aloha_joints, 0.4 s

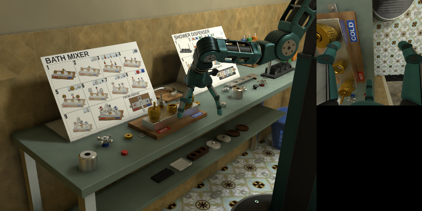R joints 30 20 77 -41 -98 -92, 399 -266 79, 0 0 -100, 55 83 0, 148, tips 0 -83 153, 73 42 152, -73 42 152. Torso joints 805. Base. Camera 1261 372 526, -67 -64 -38, -70 72 1
[0.526, 0.353, 1.341, -0.708, -1.705, -1.603, 1.00, 0.000, -0.083, 0.153, 0.073, 0.042, 0.152, -0.073, 0.042, 0.152, 0.805, 0.000, 0.000, 0.000]

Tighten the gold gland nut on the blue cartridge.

[0.679, 0.344, 1.363, -0.695, -1.613, -1.731, 1.00, 0.000, -0.084, 0.153, 0.073, 0.042, 0.152, -0.073, 0.042, 0.152, 0.805, 0.000, 0.000, -0.001]
